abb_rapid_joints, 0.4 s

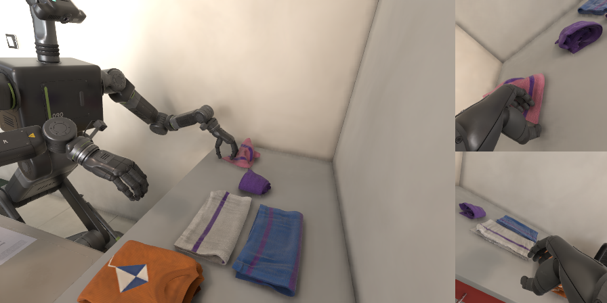R joints 73 52 -75 126 28 -63 77, 505 -111 922, 30 25 -92, 93 13 34, 40, tips 15 19 124, 21 74 125, 4 74 125, -13 75 122, -28 76 110. L joints 18 44 3 105 28 -78 27, 503 447 817, 7 2 -100, -94 -34 -7, 39, tips 15 -20 124, 21 -74 125, 4 -74 125, -13 -75 122, -27 -76 109. Torso joints 240. Base. Camera 954 -517 1304, -38 83 -40, 89 45 9
T_ROB_R: MoveAbsJ [73.2,51.8,-75.4,126.0,28.2,-62.7,76.5], vmax, fine, tool0;
T_ROB_R: g_MoveTo 39.9;
T_ROB_R: Set_thumb [14.6,19.2,124.4];
T_ROB_R: Set_index [21.0,74.1,125.3];
T_ROB_R: Set_middle [3.7,74.2,125.3];
T_ROB_R: Set_ring [-12.8,74.7,121.9];
T_ROB_R: Set_little [-27.9,76.5,109.7];
T_ROB_L: MoveAbsJ [17.6,43.8,2.6,104.6,28.1,-77.8,26.7], vmax, fine, tool0;
T_ROB_L: g_MoveTo 39.3;
T_ROB_L: Set_thumb [14.7,-19.8,124.0];
T_ROB_L: Set_index [21.2,-74.0,124.9];
T_ROB_L: Set_middle [3.6,-74.2,125.2];
T_ROB_L: Set_ring [-12.8,-74.8,121.9];
T_ROB_L: Set_little [-27.4,-76.5,109.1];
Set_torso [240.0];
Set_base [0.0,0.0,0.0];

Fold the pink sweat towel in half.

T_ROB_R: g_MoveTo 40.0;
T_ROB_R: Set_thumb [14.8,19.9,124.4];
T_ROB_R: Set_index [21.0,74.2,125.3];
T_ROB_R: Set_ring [-12.8,74.8,121.9];
T_ROB_R: Set_little [-27.9,75.9,109.7];
T_ROB_L: MoveAbsJ [17.4,43.7,2.5,104.3,27.8,-77.2,26.7], vmax, fine, tool0;
T_ROB_L: g_MoveTo 39.6;
T_ROB_L: Set_thumb [15.6,-20.9,124.2];
T_ROB_L: Set_index [21.1,-73.2,124.9];
T_ROB_L: Set_middle [4.6,-74.2,125.2];
T_ROB_L: Set_ring [-12.8,-70.8,121.9];
T_ROB_L: Set_little [-27.4,-73.5,109.1];
Set_base [0.1,0.0,0.0];
